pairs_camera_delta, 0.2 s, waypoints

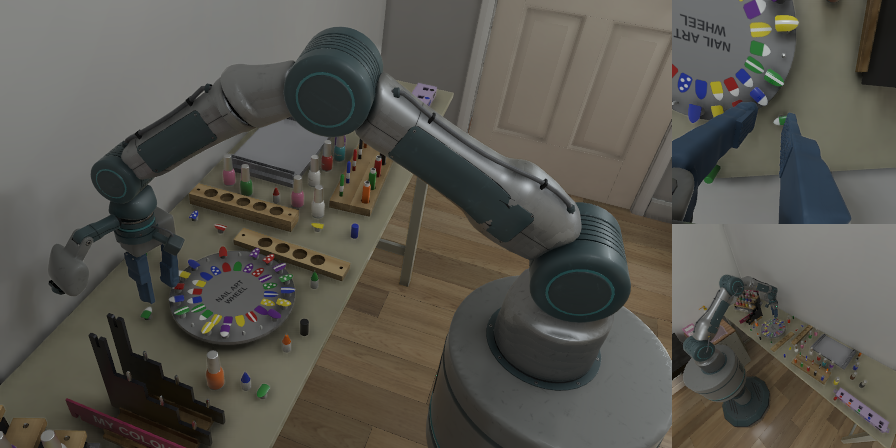R -328 121 1067, -3 81 59, -62 44 -64, 34. Base. Camera 1672, 5 -76 -64

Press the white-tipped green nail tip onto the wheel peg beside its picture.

position x=-13 y=+15 z=+6 rotation rx=-1.4 ry=-12.3 rz=-12.1 | base forward=+0 left=+0 turn_left=+0.0
